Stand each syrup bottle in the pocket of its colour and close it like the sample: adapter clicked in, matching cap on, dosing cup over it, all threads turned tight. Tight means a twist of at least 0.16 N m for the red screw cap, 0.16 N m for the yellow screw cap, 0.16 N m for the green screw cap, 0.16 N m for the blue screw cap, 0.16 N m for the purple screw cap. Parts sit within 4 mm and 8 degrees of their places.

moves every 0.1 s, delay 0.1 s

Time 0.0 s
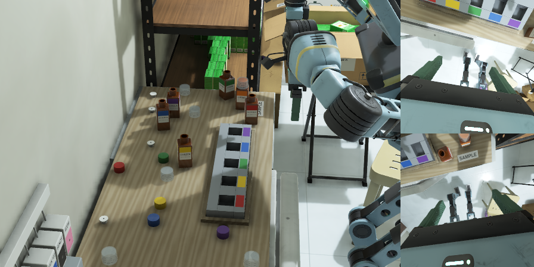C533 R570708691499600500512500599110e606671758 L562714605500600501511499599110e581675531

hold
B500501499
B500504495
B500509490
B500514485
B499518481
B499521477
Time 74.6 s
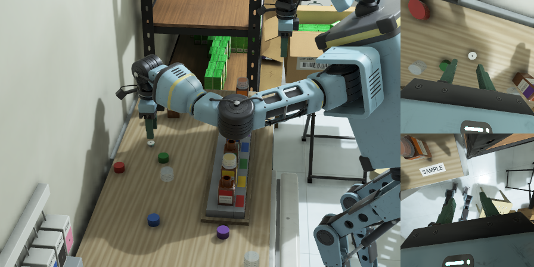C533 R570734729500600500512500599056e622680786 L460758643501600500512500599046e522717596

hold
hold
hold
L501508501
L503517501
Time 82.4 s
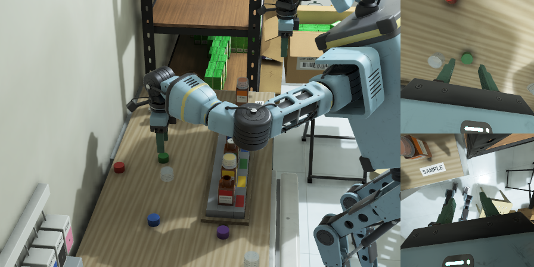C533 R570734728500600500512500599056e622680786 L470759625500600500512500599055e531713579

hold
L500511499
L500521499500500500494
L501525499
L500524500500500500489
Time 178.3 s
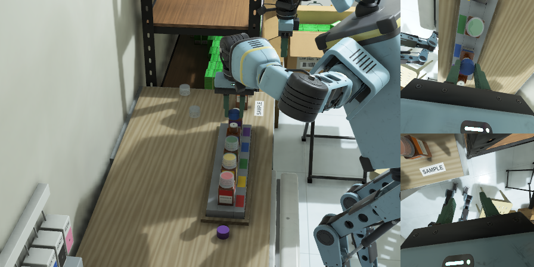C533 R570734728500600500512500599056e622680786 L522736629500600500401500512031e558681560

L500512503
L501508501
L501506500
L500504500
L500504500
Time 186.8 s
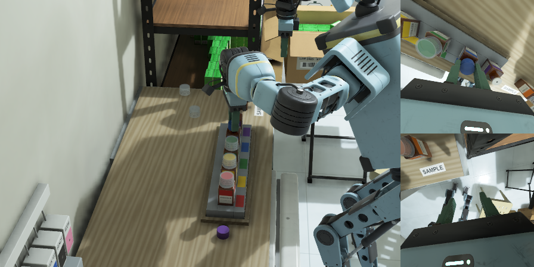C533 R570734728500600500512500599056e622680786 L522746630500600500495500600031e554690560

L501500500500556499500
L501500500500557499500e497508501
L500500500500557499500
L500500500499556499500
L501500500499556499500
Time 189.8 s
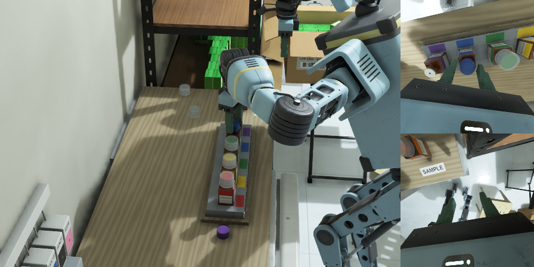C533 R570734728500600500512500599056e622680786 L523747630500600500459500409046e552697559

L500500500500445501500
L500500500500445500500e499501501
L500500500500446500500
L500500500500458500479
L500500500500480500500
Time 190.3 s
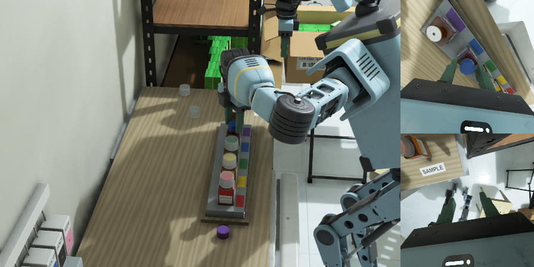C533 R570734728500600500512500599056e622680786 L523747630500600500556500417046e553696559

hold
hold
L500500500500513500500
L500500500500535500493
L500501500500550500500
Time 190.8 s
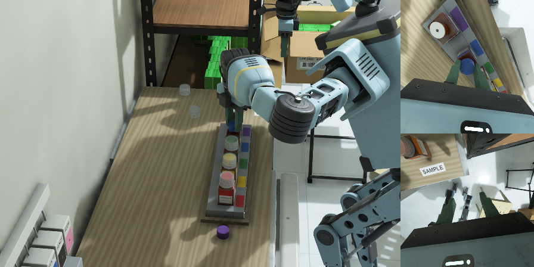C533 R570734728500600500512500599056e622680786 L523747630500600500552500414031e553695559

L500501500500554500504
L500500500500554499500
L500501500500555499500
L500501500500555500500
L500500500500555500500e499504500
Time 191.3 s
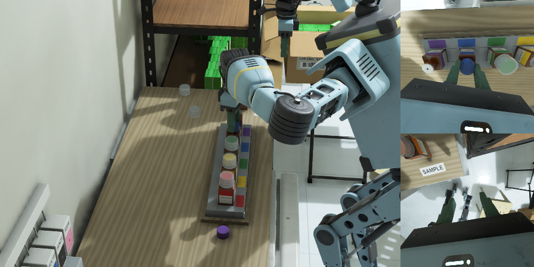C533 R570734728500600500512500599056e622680786 L522747630500600500453500412031e553696559

L500500500500543499500
L500500500500521500500
hold
hold
hold
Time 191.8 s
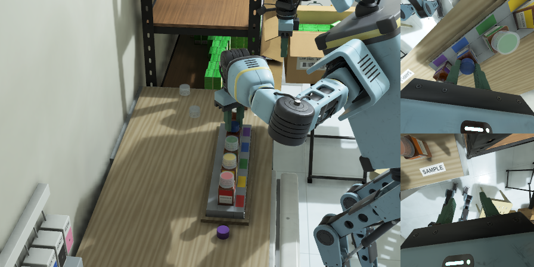C533 R570734728500600500512500599056e622680786 L522747630500600501417500444031e553697559

hold
Le501493501
Le502487502
Le503484502
Le503485502
Le502487503
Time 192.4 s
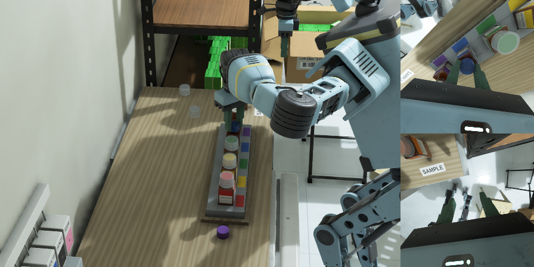C533 R570734728500600500512500599056e622680786 L522747631500600501417500444031e554690560

hold
hold
L500500499499501500515
hold
L500500500
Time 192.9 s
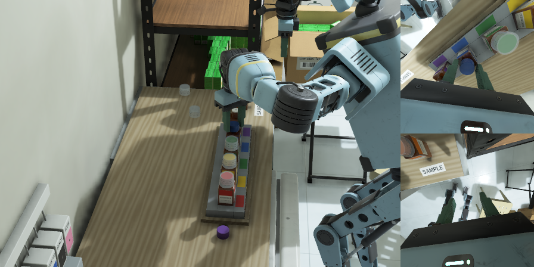C533 R570734728500600500512500599056e622680786 L522747630500600500417500444046e554689560

hold
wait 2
Le500504498
Le498512498
Le497517497
Le496518498
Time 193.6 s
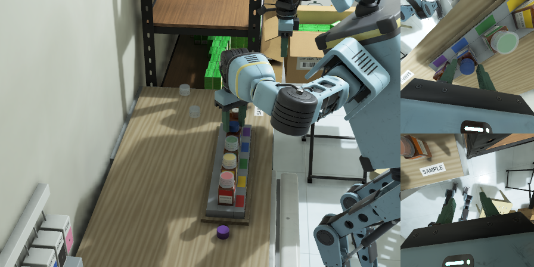C533 R570734728500600500512500599056e622680786 L523747630500600500417500444046e554691560

Le497515498
Le497514499
hold
Le497509501
Le498511499
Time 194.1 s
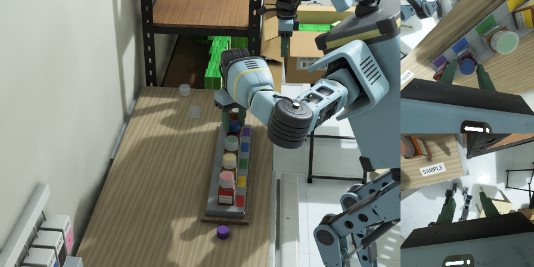C533 R570734728500600500512500599056e622680786 L522747630500600500417500444046e552699559

hold
Le499506499
Le497509501
L500500501
Le498506499
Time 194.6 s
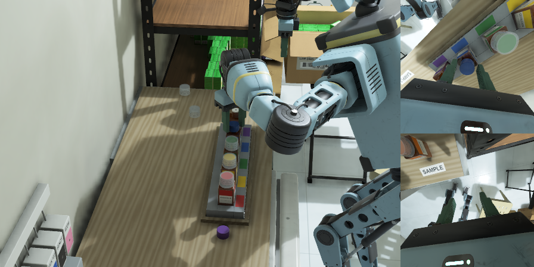C533 R570734728500600500512500599056e622680786 L523747630500600500417500445046e551703559

hold
L500500500501500500500e499506499
Le500506499
hold
hold
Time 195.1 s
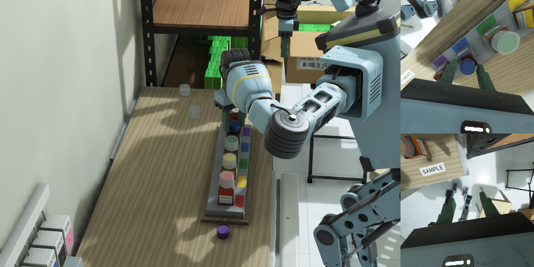C533 R570734728500600500512500599056e622680786 L523747630500600500417500445046e551706559

Le498503501
hold
hold
hold
hold
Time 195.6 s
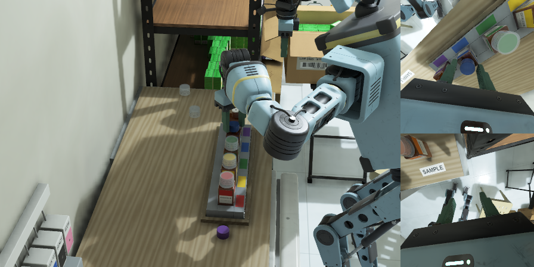C533 R570734728500600500512500599056e622680786 L523747630500600500417500445046e550707560

L500489500
L498480503
L491481517500499500500
L483487532500498500505
L476495545e458496539
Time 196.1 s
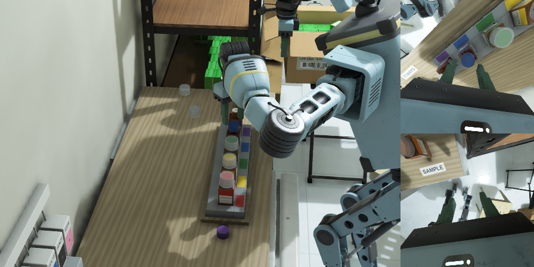C533 R571734728500600500512500599056e622680786 L521740633500600500417500444046e546707563

L472502552499498500508e457496546
L471507555e461497550
L471511555500498500505
L471514554501498501500
L472518553501498501500
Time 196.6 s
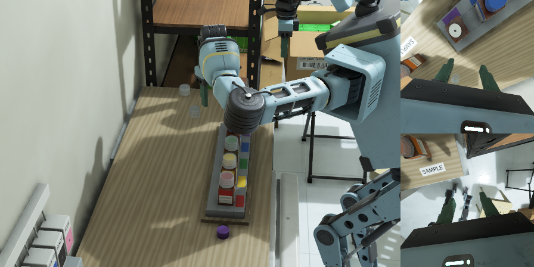C533 R570734728500600500512500599056e622680786 L507741662501600499419500441060e525706589

L473523551500498501500
L475527547e487506545
L481526535501499501500
L487522522501499501500
L493514510
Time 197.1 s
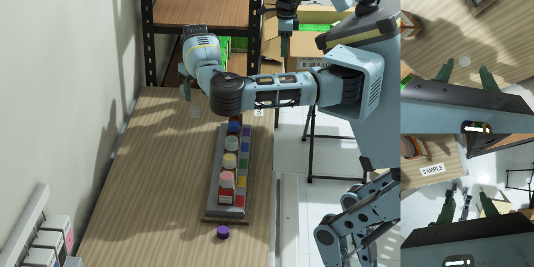C533 R570734729500600500512500599056e622680786 L494755689501600500421500438060e516710617

hold
hold
hold
L502511499
L503521499500500500495
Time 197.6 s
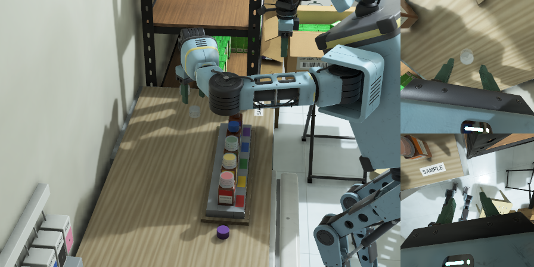C533 R570734728500600500512500599056e622680786 L493757691500600500421500438060e516711617

L502525499
L501523500500500500492
L500516500
L500508500
hold
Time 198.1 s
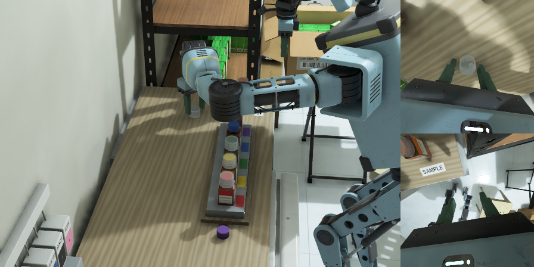C533 R570734728500600500512500599056e622680786 L494768691500600500421500438049e516716617

L500501500
L500500500500500500486
hold
hold
hold
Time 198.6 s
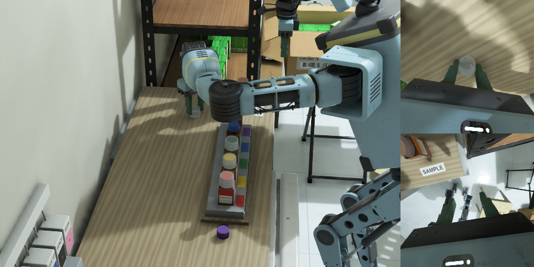C533 R570734728500600500512500599056e622680786 L494769691500600500421500438037e516716616

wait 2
L501487498500499500500
L503473494
L509461482500498500500e502482483
L516457469500497500500e506480470
L522459459500497500500
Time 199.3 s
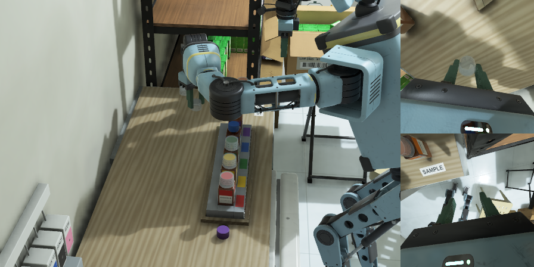C533 R570734728500600500512500599056e622680786 L496758687500600500422500437037e517712613

L525465453500497499500
L527472449500497499500
L528475448500497500500
L529478446499497499500
L530481445499497499500
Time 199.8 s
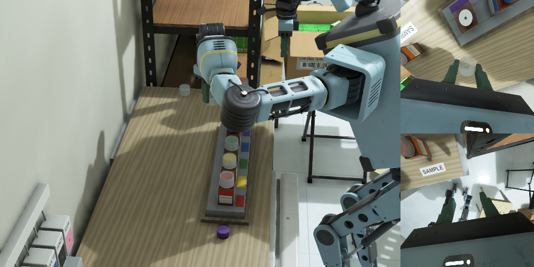C533 R570734728500600500512500599056e622680786 L508740661499600501426500432037e526706588

L530486445500497499500
L529490447500497499500
L524495457
L517499469499499499500
L509501484499499499500
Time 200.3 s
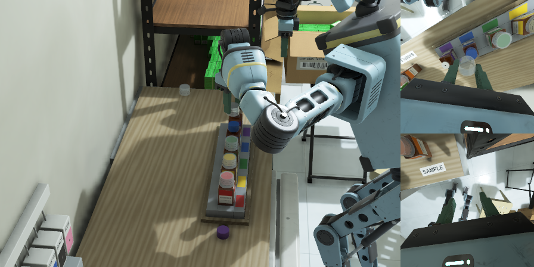C533 R570734728500600500512500599056e622680786 L523733632499600501430500429037e546706563

hold
hold
L495507503
L492514505
L494514505
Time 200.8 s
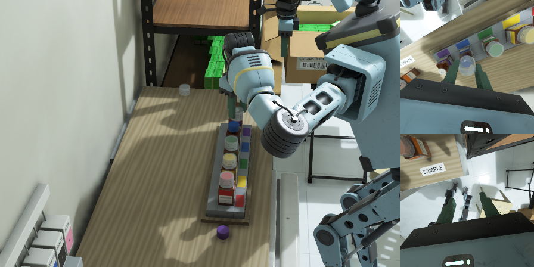C533 R570734728500600500512500599056e622680786 L524735629500600500430500428037e549706561

L497512502
L499511501
L500511500
L501510500
L501508500
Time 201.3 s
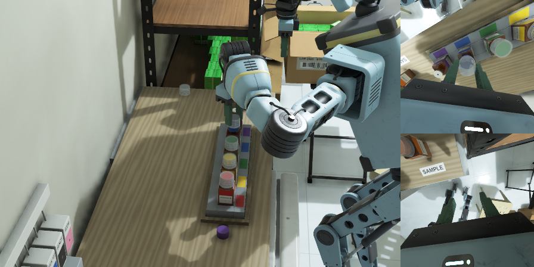C533 R570734728500600500512500599056e622680786 L523741630500600500430500428037e549706560

L500508500
L500508500
L500507500
L500505500
Le499503500
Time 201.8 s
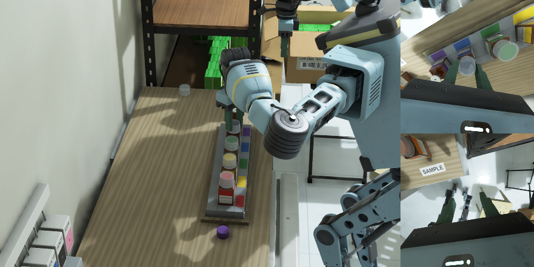C533 R570734728500600500512500599056e622680786 L523746630500600500430500428037e550707560

hold
hold
hold
L500500500500500500515
hold
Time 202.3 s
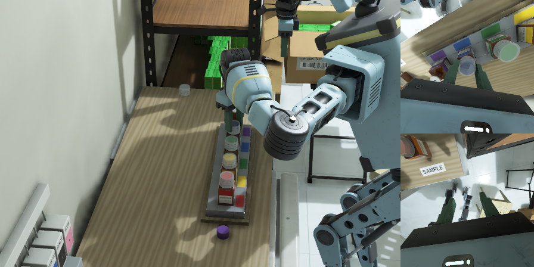C533 R570734728500600500512500599056e622680786 L523746630500600500430500428037e550707560

hold
hold
L500498500
L500489499
L499479497500497500500
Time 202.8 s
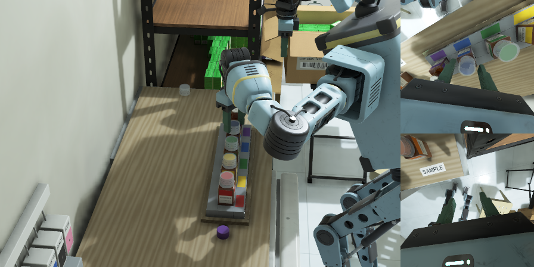C533 R570734728500600500512500599056e622680786 L523745630500600500430500428052e550707560

L498475483500486500500
L496475465500475500500
L495479450500466500500e531505481
L495484441500462500500e539501481
L494490438499461500500e545488481
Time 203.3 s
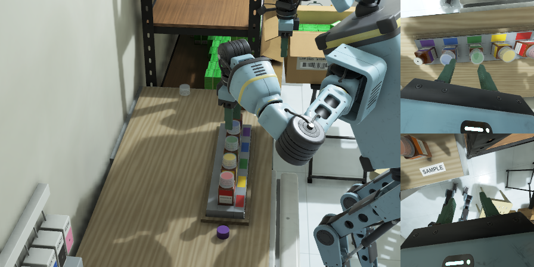C533 R570734728500600500512500599056e622680786 L521733613500600501466501406052e558708555

L494494436499460500500e550474484
L494497436499460500500e549466489
L494501436499461500500e543462496
L494507437499461501500e534473499
L494513438499461501500
